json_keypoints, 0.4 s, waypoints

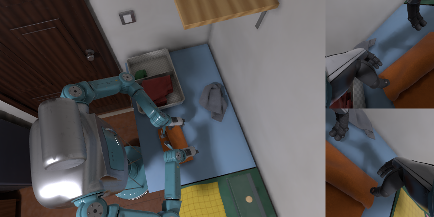R 475 -107 881, -8 0 -100, 100 0 -8, 47, tips 15 16 124, 21 78 125, 4 78 125. L 469 69 880, -9 0 -100, -100 0 9, 48, tips 15 -15 124, 21 -78 125, 4 -79 125. Base. Camera 367 -256 2044, 5 37 -93, 95 -32 -7
{"right": {"points": [485.0, -107.3, 1000.8, 441.7, -107.3, 884.0, 508.7, -107.1, 878.5], "thumb": [14.7, 16.0, 124.2], "index": [20.8, 78.3, 125.3], "middle": [4.2, 78.0, 124.9]}, "left": {"points": [479.7, 69.0, 999.8, 435.2, 69.3, 883.3, 503.2, 69.5, 877.3], "thumb": [15.1, -15.2, 124.4], "index": [21.0, -78.5, 125.3], "middle": [3.9, -78.6, 125.1]}, "base": [0.0, 0.0, 0.000]}

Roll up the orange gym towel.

{"right": {"points": [492.6, -106.5, 960.3, 445.1, -106.6, 845.2, 511.1, -106.4, 837.2], "thumb": [14.8, 16.7, 124.2], "index": [20.8, 77.3, 125.3], "middle": [4.2, 77.0, 124.8]}, "left": {"points": [493.0, 68.6, 960.3, 445.7, 69.6, 845.1, 511.6, 69.3, 837.2], "thumb": [15.2, -16.2, 124.4], "index": [21.0, -77.4, 125.3], "middle": [3.9, -77.6, 125.1]}, "base": [0.2, 0.0, 0.000]}
